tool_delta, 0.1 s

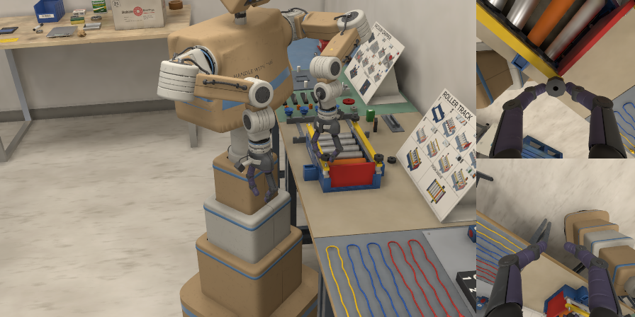R 23 810 1187, 0 100 0, -63 0 77, 27, tips 0 -22 146, 0 21 147. L 245 859 1466, 0 100 0, 75 0 -66, 28, tips 0 23 146, 0 -22 147. Base. Camera 995, -3 50 86, 100 5 0

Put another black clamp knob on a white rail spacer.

R500500500500500500501t500500500 L499500502500500500485t500491497i500513496 B500500500
